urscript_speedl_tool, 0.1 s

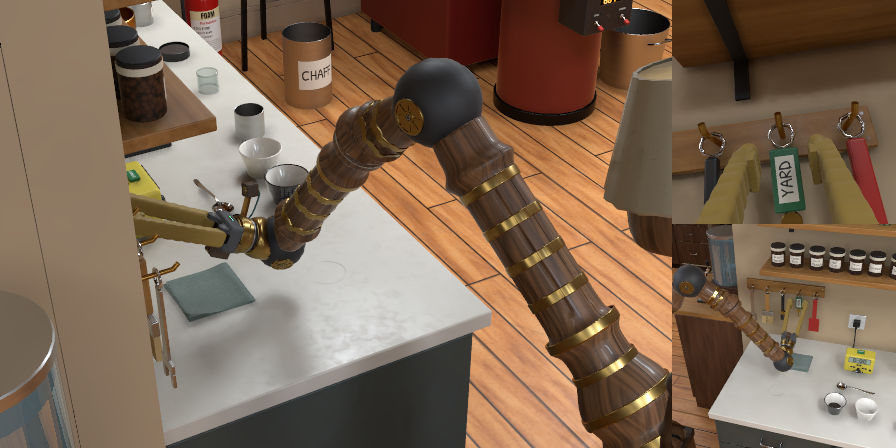R -369 996 1544, -77 -49 -41, -47 0 88, 52. Camera 2160, -1 55 83, 100 2 0

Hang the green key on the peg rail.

speedl(in_tool([0.000, 0.000, 0.000, 0.00, 0.00, 0.00]), a=5)
rq_move(161)
